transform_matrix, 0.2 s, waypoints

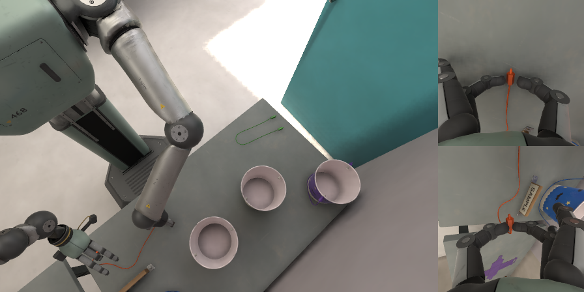R 414 -240 130, 50 -1 -86, 80 39 46, 4, tips 0 -12 129, 23 77 145, 0 10 131, -23 78 145. L 430 -18 1, -5 -2 -100, 93 36 -5, 17, tips 0 19 129, 23 -101 131, 0 -16 130, -23 -101 131. Base. Camera 639 126 1029, -26 22 -94, 65 76 -1
right matrix: -0.329 0.799 0.503 0.414 0.922 0.386 -0.010 -0.240 -0.202 0.460 -0.864 0.130; gripper: 0.004; thumb: 0.000 -0.012 0.129; index: 0.023 0.077 0.145; middle: 0.000 0.010 0.131; ring: -0.023 0.078 0.145
left matrix: -0.363 0.931 -0.049 0.430 0.932 0.362 -0.021 -0.018 -0.002 -0.053 -0.999 0.001; gripper: 0.017; thumb: 0.000 0.019 0.129; index: 0.023 -0.101 0.131; middle: 0.000 -0.016 0.130; ring: -0.023 -0.101 0.131
base: 0.000 0.000 0.000

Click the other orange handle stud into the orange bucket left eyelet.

right matrix: -0.329 0.799 0.503 0.414 0.922 0.386 -0.010 -0.240 -0.203 0.461 -0.864 0.130; gripper: 0.000; thumb: 0.000 0.010 0.111; middle: 0.000 -0.023 0.099; ring: -0.023 0.077 0.145
left matrix: -0.363 0.931 -0.050 0.430 0.932 0.362 -0.021 -0.018 -0.002 -0.054 -0.999 0.001; gripper: 0.009; thumb: 0.000 0.014 0.129; index: 0.023 -0.102 0.129; middle: 0.000 -0.011 0.130; ring: -0.023 -0.103 0.129
